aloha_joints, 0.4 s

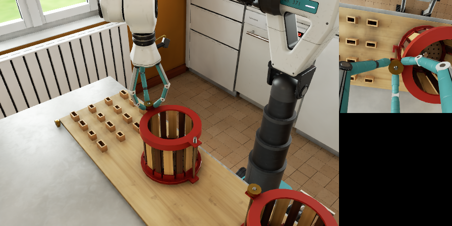R joints 121 42 -125 100 -70 74 160, 498 -167 1083, 0 -1 -100, 37 93 -1, 26, tips 0 -18 199, 17 9 200, -18 10 200. Torso joints 438. Base. Camera 906 454 1635, -48 -61 -62, -78 63 -2
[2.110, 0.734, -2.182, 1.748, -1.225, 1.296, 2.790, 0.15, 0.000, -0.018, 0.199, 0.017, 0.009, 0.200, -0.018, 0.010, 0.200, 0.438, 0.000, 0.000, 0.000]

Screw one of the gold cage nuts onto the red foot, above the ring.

[2.115, 0.729, -2.191, 1.746, -1.218, 1.290, 2.848, 0.18, 0.000, -0.021, 0.199, 0.020, 0.012, 0.200, -0.021, 0.011, 0.199, 0.438, 0.000, 0.000, 0.000]
